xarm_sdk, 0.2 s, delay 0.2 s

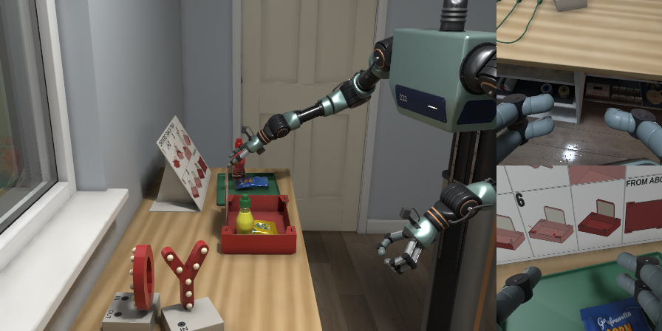R 501 -623 885, 71 -31 -63, -40 -92 0, 76, tips 0 -47 146, 12 45 147, -12 46 147. L 332 220 878, 75 -12 -65, -19 -98 -4, 44, tips 0 31 129, 12 -30 130, -12 -30 131. Base. Camera 949 1136 1485, -27 -91 -32, -96 28 1
right.set_servo_cartesian([501.2, -623.4, 884.5, -179.8, -50.8, -23.5])
right.set_gripper_position(510)
right.move_thumb(0.0, -47.2, 145.5)
right.move_index(11.5, 45.4, 146.7)
right.move_middle(-11.5, 45.7, 146.5)
left.set_servo_cartesian([331.9, 220.3, 878.4, -176.7, -49.1, -13.6])
left.set_gripper_position(297)
left.move_thumb(0.0, 31.3, 129.4)
left.move_index(11.5, -30.0, 130.4)
left.move_middle(-11.5, -29.9, 130.7)
base.move(0.0, 0.0, 0.0)

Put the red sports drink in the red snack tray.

right.set_servo_cartesian([500.8, -623.8, 884.1, -180.0, -50.8, -23.4])
right.set_gripper_position(513)
right.move_thumb(0.0, -47.6, 145.2)
right.move_index(11.5, 45.7, 146.7)
right.move_middle(-11.5, 46.1, 146.5)
left.set_servo_cartesian([331.4, 219.5, 878.8, -176.9, -49.0, -13.5])
left.set_gripper_position(298)
left.move_thumb(0.0, 31.2, 129.7)
left.move_index(11.5, -29.3, 131.1)
left.move_middle(-11.5, -29.8, 130.9)
base.move(2.9, 6.0, -1.2)
